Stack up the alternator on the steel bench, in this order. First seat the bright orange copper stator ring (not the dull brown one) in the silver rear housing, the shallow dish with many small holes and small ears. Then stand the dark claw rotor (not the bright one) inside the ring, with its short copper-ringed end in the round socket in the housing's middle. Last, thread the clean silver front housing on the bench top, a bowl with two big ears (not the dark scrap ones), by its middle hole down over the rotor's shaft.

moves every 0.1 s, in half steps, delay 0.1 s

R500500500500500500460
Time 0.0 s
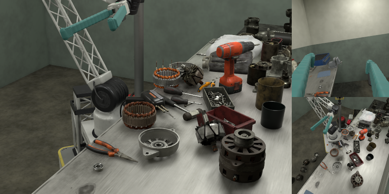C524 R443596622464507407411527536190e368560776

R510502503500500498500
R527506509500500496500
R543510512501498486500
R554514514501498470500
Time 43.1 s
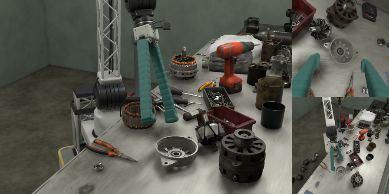C524 R511653547515585450463458417156e457533720

R508500495500436560500
R508500495500436560500
R507502493500436560500
R509500493500436560500
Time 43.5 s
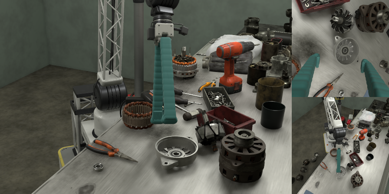C524 R513653546498589454525455414156e463535711

R507500493501436562500
R507498493501436562500
R509498493500436560500
R511500491500438556500
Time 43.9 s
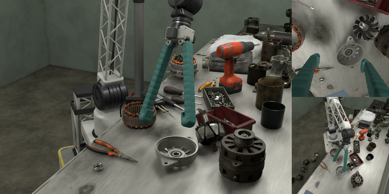C524 R515652544482584449577480439156e469536706

R517500488498458538500
R523498486498482518500
R515498490500496504500
hold
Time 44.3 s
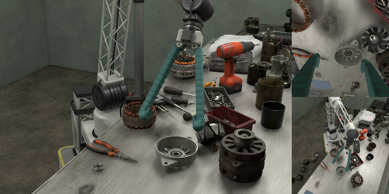C524 R518652542476579443592500461156e473536705

R500500500500500498500
R500502500
hold
R504500496
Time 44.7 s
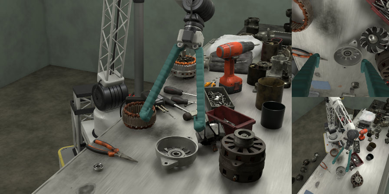C524 R519652541476579443592500461156e473537704

R511500489
R518500480
R523500473
R523500471
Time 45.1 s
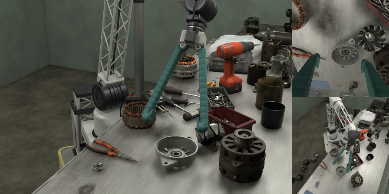C524 R521652539476579443592500461156e475537702

R518498478
R511500487
hold
hold
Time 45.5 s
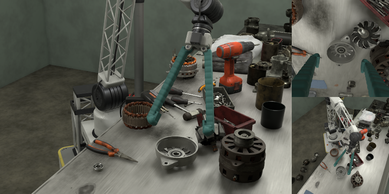C524 R525652535476579444592500461156e478539697

hold
hold
R497510494
R495522488
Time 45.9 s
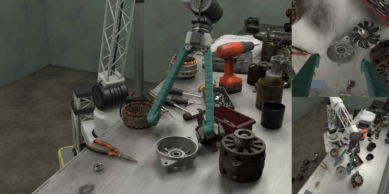C524 R525652535476579443592499461156e478539697

R492536483
R492544483
R494550485
R497544488
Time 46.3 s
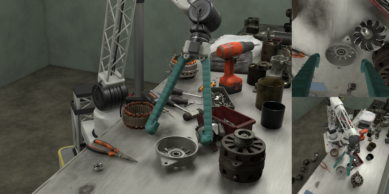C524 R523659532476579443592500461156e480540694

R497530494
R498520496
hold
R498504500
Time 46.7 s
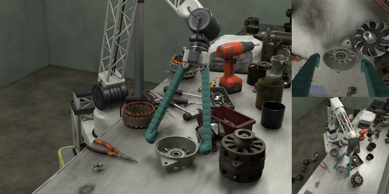C524 R523666530476579443592499461156e481541691

hold
R500500500500498500465
hold
R500500500500500500500
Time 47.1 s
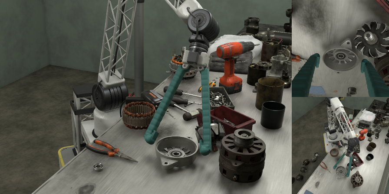C524 R523667530477579443592500462156e481540691

hold
hold
hold
hold
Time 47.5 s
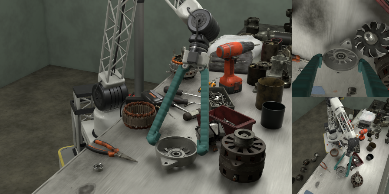C524 R523667530477579443592500461136e481540691

hold
hold
hold
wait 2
R494480497
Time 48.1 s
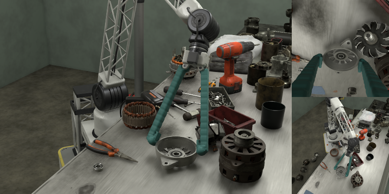C524 R523667530477579443592500461135e481540691

R486458497
R475428511
R471406527498498500500
R478404555498494500500
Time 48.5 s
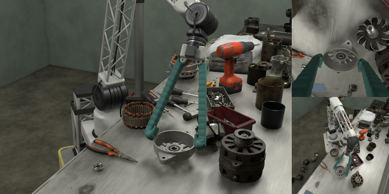C524 R520660530477579444592500462135e478539694

R486420576498488502500
R494438591500482502500
R500448597502476500500
R504458596502470500500
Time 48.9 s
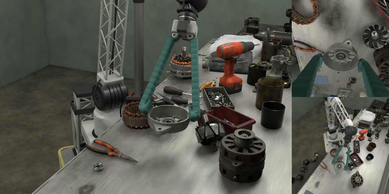C524 R516643544481578440595500470135e467535713

R506466594502466500500
R507474590504466500500
R509476588504464500500
R509478586504464500500
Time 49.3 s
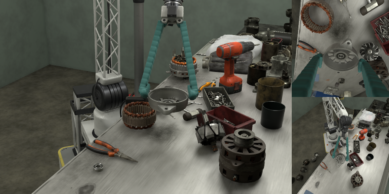C524 R517636564496578437600500493135e452533736

R509480588502464500500
R511482585502464500500
R511482587502462500500
R511482587504462500500
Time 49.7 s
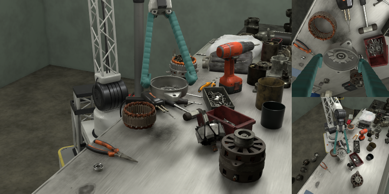C524 R519632582512578438598500520135e439535756

R513482585502464502500
R513484585502464502500
R513484587502462500500
R515486587502462500500
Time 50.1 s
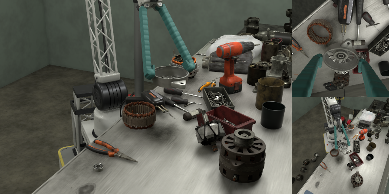C524 R522629601528578444589500545135e432538773

R515486585502464502500
R515486587502464502500
R517486587502462500500
R517488587500462500500
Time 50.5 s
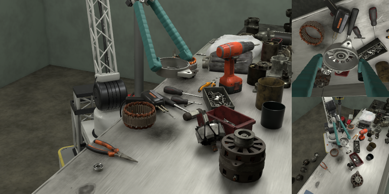C524 R524627617540579453576500565135e431542786

R517488587502462500500
R517488587502462500500
R519490584502462502500
R519492586502462502500
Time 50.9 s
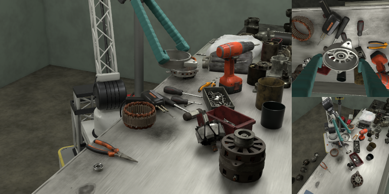C524 R528625638553578467553500585135e434545795

R519490586502462500500
R521492586502462500500
R519492586502462500500
R521492586502460500500
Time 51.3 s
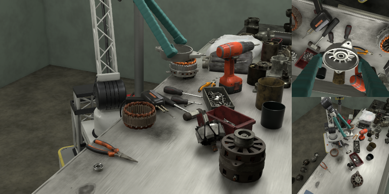C524 R531624654559578480532501595135e434546799

R521492586504460498500
R521494586504462500500
R521492588502462500500
R522492594502464500500
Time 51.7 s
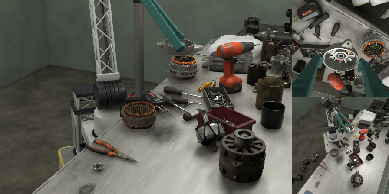C524 R536623675561579498502501600135e432546799

R525492600504466498500
R524492598504472496500
R522492594504478496500
R519496586504484498500
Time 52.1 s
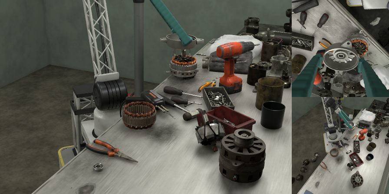C524 R540622695559580512479501598135e422547798

R518504577502490498500
R517512569504492496500
R511518549
R507522525504498498500
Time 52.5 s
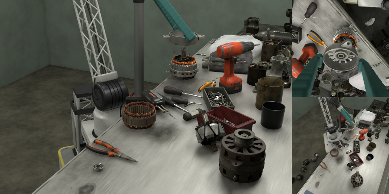C524 R544624712558580517471501596135e406551797

R503516508
hold
hold
hold
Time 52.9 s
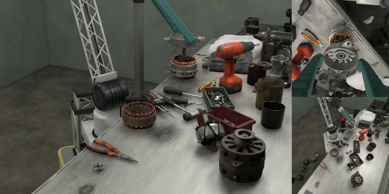C524 R545628715559579519470500596135e404552797

hold
R502500502
R506502501500500498500
R506504501502500496500
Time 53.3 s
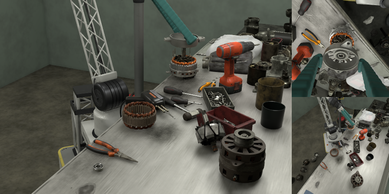C524 R545628715559579519470500596135e404552797

R502504500
R498506498502502498500
R496508498
R498508502500500500500
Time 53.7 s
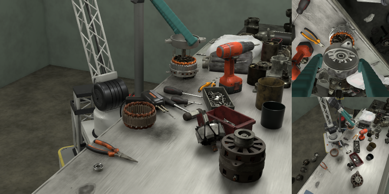C524 R546629715561577519471499596135e406552799

R500510500500498500500
R500510500
R500510500502500500500
R498508500
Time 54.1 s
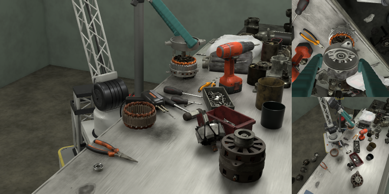C524 R546632715561577520470499595135e407552799

R500508500
R500506500
R500504500
R498502500
